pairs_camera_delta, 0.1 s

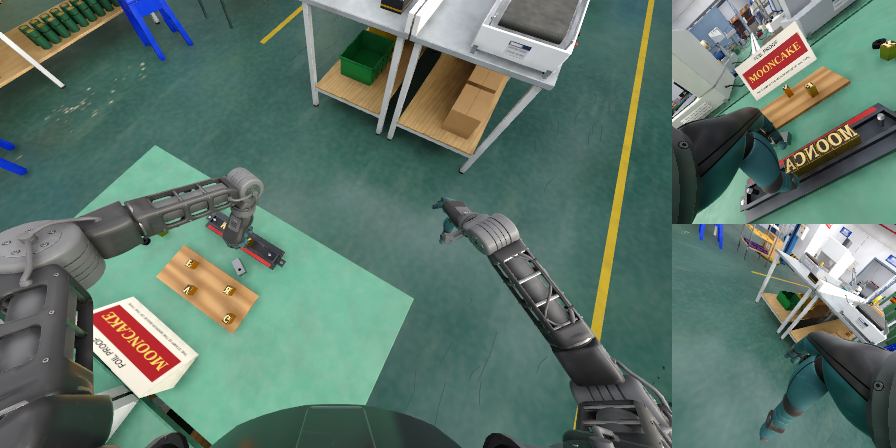R 330 -4 716, 0 36 93, 0 -93 36, 96, tips 15 -12 123, 21 106 124, 4 106 125, -13 107 122. L -303 48 738, 0 37 93, 48 -81 33, 28, tips 15 -17 125, 16 -76 126, 6 -44 67, -10 -42 59. Camera 1566, 0 -36 -93

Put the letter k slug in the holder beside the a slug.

R: position x=+0 y=+0 z=+0 rotation rx=+0.0 ry=+0.0 rz=+0.1 | L: position x=-25 y=-10 z=-17 rotation rx=+0.6 ry=-4.8 rz=-12.1 grip=+1 thumb thumb_x=+0 thumb_y=+0 thumb_z=+0 index index_x=+0 index_y=-1 index_z=+0 middle middle_x=+0 middle_y=+0 middle_z=+5 ring ring_x=+0 ring_y=+1 ring_z=+5
